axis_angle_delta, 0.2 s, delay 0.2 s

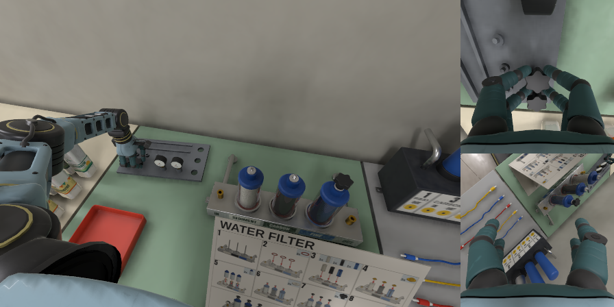R 375 -435 1254, 12 47 -88, 34 81 48, 112, tips 19 -66 131, 19 66 131, -19 66 131, -19 -66 131. L 436 584 842, 0 0 -100, -95 -31 0, 17, tips 19 16 130, 19 -16 130, -19 -16 130, -19 17 130. Base. Head 25 50. Camera 123 33 1507, 58 27 -76, 42 -91 0

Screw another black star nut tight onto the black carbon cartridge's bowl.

right position: 0.0 0.0 0.0; thumb: 0.0 0.0 0.0; index: 0.0 0.0 0.0; middle: 0.0 0.0 0.0; ring: 0.0 0.0 0.0
left position: 0.0 0.1 6.3; gripper: 0.2; thumb: -0.1 -0.8 -0.3; index: 0.0 1.4 -0.6; middle: 0.0 1.5 -0.6; ring: 0.0 -1.6 -0.6
base: 0.0 0.0 0.0
head: -0.2 0.1
